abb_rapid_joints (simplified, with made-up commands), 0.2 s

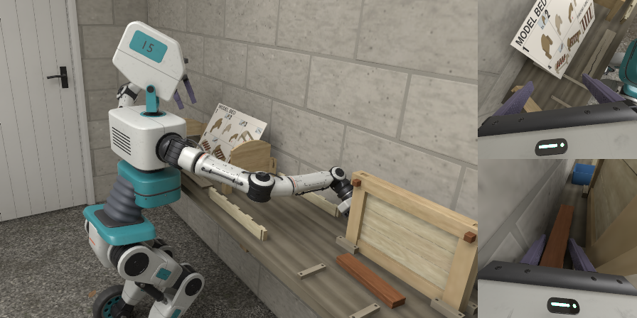R joints 63 63 -58 56 -157 77 85, 504 -794 22, 8 -81 -59, -100 -5 -7, 60. L joints 104 65 -55 100 -65 111 -11, 405 292 269, 22 -36 -91, -85 -52 0, 128. Torso joints 196. Base. Camera -620 -1386 731, 59 72 -36, 78 -62 4
T_ROB_R: MoveAbsJ [63.3,63.3,-57.9,55.7,-157.0,76.8,85.2], v10, fine, tool0;
T_ROB_R: g_MoveTo 59.9;
T_ROB_L: MoveAbsJ [103.9,65.4,-54.7,100.0,-65.0,110.8,-10.5], v10, fine, tool0;
T_ROB_L: g_MoveTo 128.0;
Set_torso [195.7];
Set_base [0.0,0.0,0.0];

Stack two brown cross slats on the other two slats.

T_ROB_R: MoveAbsJ [64.4,63.5,-60.0,54.9,-156.0,75.7,85.5], v50, fine, tool0;
